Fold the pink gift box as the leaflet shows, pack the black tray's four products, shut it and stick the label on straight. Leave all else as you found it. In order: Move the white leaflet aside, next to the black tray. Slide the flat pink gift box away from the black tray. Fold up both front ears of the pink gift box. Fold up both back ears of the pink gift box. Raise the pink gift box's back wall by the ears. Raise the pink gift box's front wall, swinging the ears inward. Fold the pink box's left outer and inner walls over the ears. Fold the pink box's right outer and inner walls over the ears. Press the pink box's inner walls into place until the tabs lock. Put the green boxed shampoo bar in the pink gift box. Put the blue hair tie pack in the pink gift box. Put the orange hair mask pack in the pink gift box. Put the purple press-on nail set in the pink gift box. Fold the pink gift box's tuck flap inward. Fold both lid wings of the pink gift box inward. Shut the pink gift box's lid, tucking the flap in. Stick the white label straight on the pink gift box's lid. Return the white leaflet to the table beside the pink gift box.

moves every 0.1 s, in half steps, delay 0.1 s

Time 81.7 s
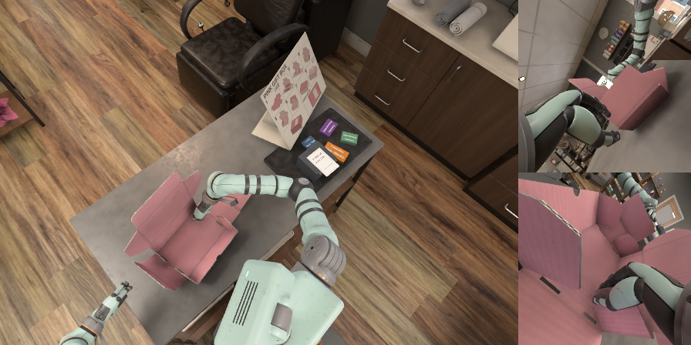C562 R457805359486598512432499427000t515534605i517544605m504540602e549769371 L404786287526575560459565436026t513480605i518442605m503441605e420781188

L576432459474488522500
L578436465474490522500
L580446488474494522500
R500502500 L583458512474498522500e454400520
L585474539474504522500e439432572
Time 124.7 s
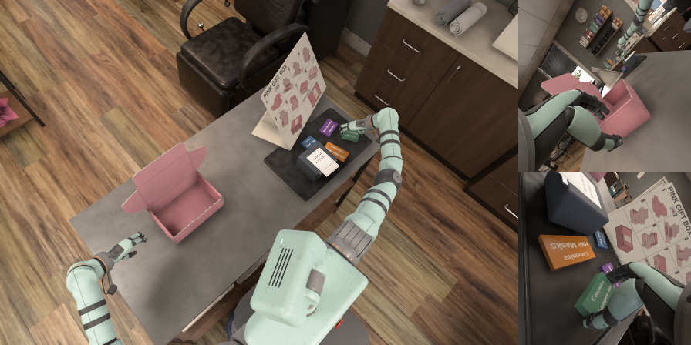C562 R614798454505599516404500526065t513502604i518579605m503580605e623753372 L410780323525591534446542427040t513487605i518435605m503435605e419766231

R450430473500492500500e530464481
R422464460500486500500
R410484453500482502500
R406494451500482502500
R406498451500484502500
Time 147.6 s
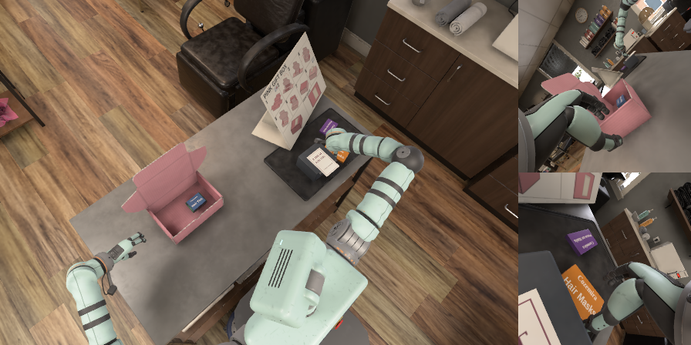C562 R599799434514598490554500584073t513496604i518583605m503583605e622714371 L410780323525591534446542427040t513487605i518435605m503435605e419766231

hold
hold
hold
R506522497
R511544495500502500500
R509538495
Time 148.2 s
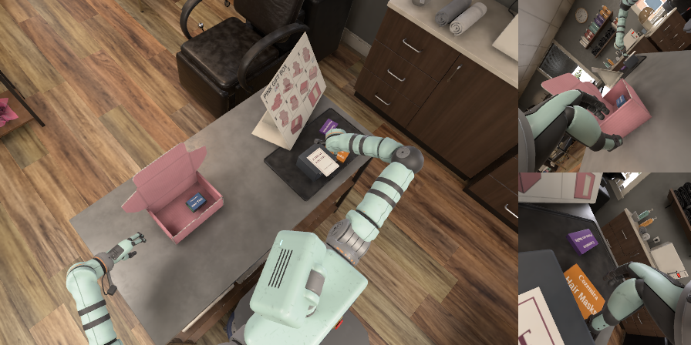C562 R599801434514599490554500584073t513496604i518583605m503583605e622715372 L410780323525591534446543427040t513487605i518435605m503435605e419766231

R502522496
hold
R500498498
R500496498
Rt500506500i500494500m500494500
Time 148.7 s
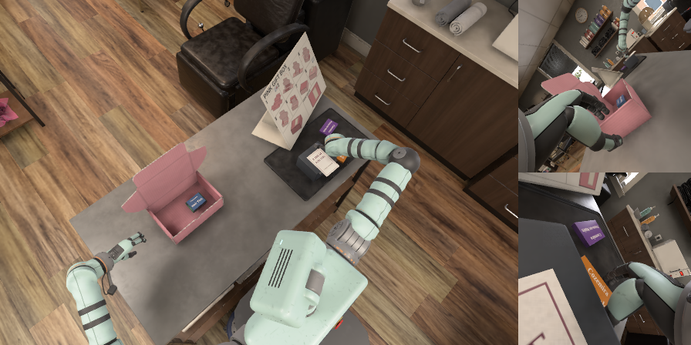C562 R600808434514598490554500584073t513496604i518583605m503583605e622719373 L410780323525591534446542427040t513487605i518435605m503435605e419766231

hold
hold
Rt500505500i500495500m500495500
Rt500506500i500494500m500495500
Ri500494500m500495500
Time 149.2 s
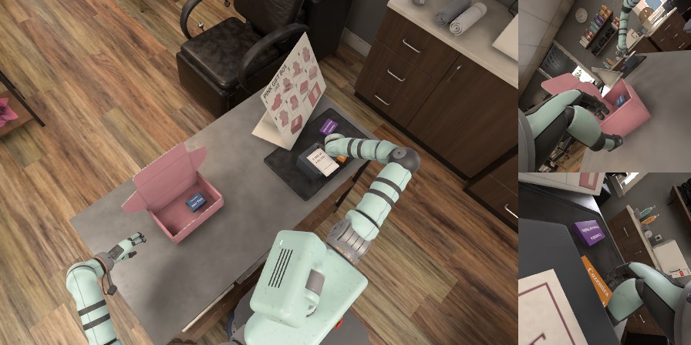C562 R600808434514598490554500584061t513502604i518576605m503576605e622719373 L410780323525591534446542427040t513487605i518435605m503435605e419766231

Rt500505500i500494500m500495500
Rt500501500i500499500m500499500
Rt500507500i500496500m500499500
Rt500513500i500493500m500498500
Rt500516499i500491500m500496500
hold
Ri499490500m500494500
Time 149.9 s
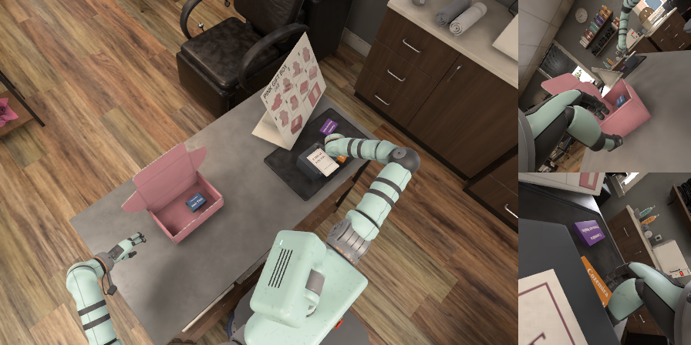C562 R600808434514598490554500584053t513507605i518572605m503573605e622719373 L410780323525591534446542427040t513487605i518435605m503435605e419766231

Rt501514499m500494499
hold
hold
R500450498
R498404496
R491390491500494500500
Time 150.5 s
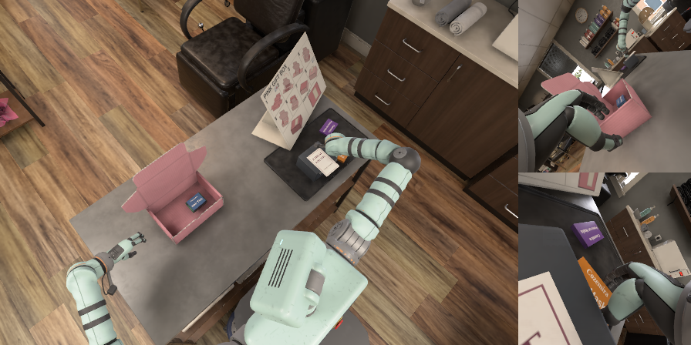C562 R600804434514598490554500584052t513507605i517572606m503572605e622716372 L410780323525591534446542427040t513487605i518435605m503435605e419766231

R477396488500488500500
R454430477500478500500
R433464469500466500500
R425486466500462500500
R423494466500462500500
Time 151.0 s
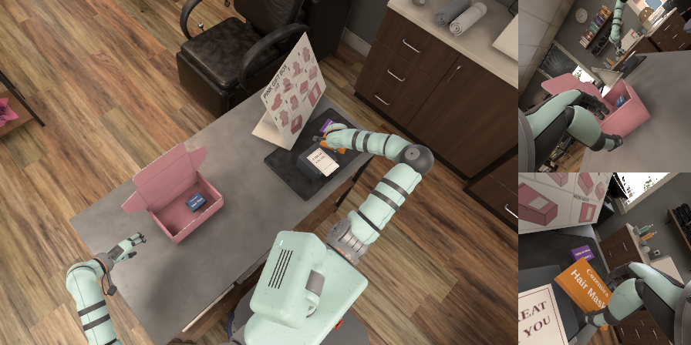C562 R590783429516598494539500592052t513507605i517572606m503572605e622703365 L410780323525590534446543427040t513487605i518435605m503435605e419766231

R423498466500462500500
R423498466500462502500
R423496464498462502500
R423496464498462500500
R423498466500462500500
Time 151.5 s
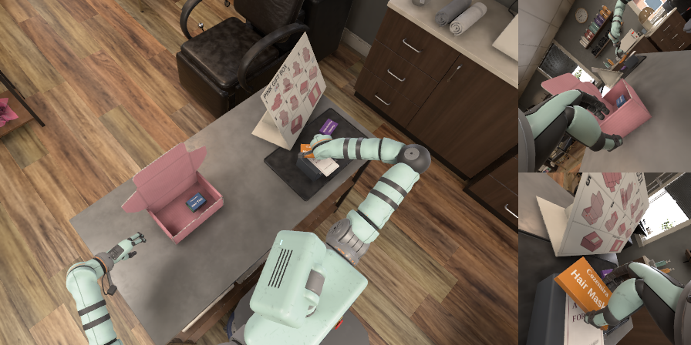C562 R571783422518598499507500600052t513507605i517572606m503572605e621706367 L410780323525591534446542427040t513487605i518435605m503435605e419766231

R425498466500462502500
R425498466500462502500
R425498464500462502500
R423496464500462502500
R423496466500462500500
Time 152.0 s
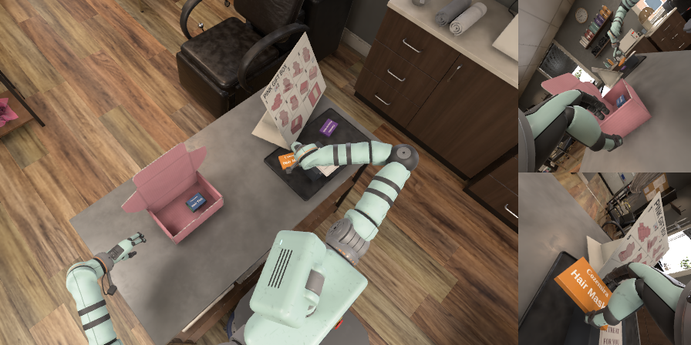C562 R547783412517598506467500595052t513507605i517572606m503572605e619717375 L410780323525591534446542427040t513487605i518435605m503435605e419766231

R425498466500462500500
R425498466500462502500e461546530
R425496464500462502500e459544528
R425496464500462500500
R425496466500462502500
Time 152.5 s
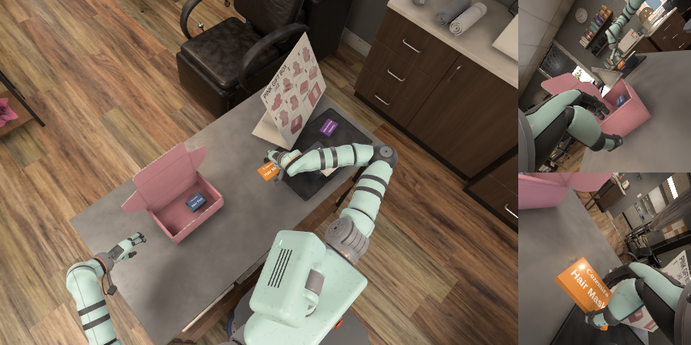C562 R526783403514598512436500576052t513507605i517572606m503572605e610732383 L410780323525591534446542427040t513487605i518435605m503435605e419766231

R425498466500462502500
R425498466500462500500
R425498466500462500500
R427496467500462502500
R427496465500462502500
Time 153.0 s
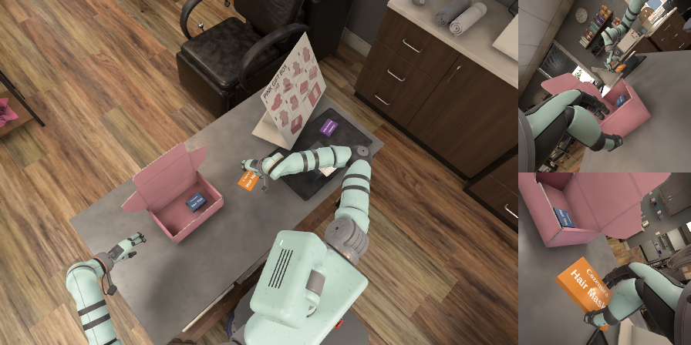C562 R504783394509598516412500548052t513507605i517572606m503572605e594743389 L410780323525591534446542427040t513487605i518435605m503435605e419765231

R427496467500464502500
R425496466500464502500
R425496466500462500500
R427496467500462500500
R427498467500462502500
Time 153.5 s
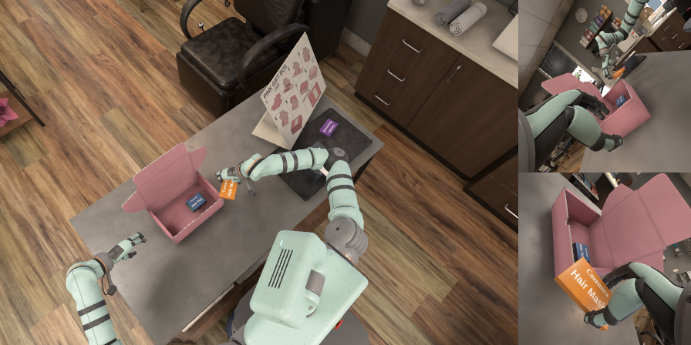C562 R482782385503598518401501514052t513507605i517572606m503572605e576750391 L410780323525591534446542427040t513487605i518435605m503435605e419765231

R427496467500462502500
R427496467500462502500
R427496469500462502500
R427496469500462502500
R427496467500462502500e420512474
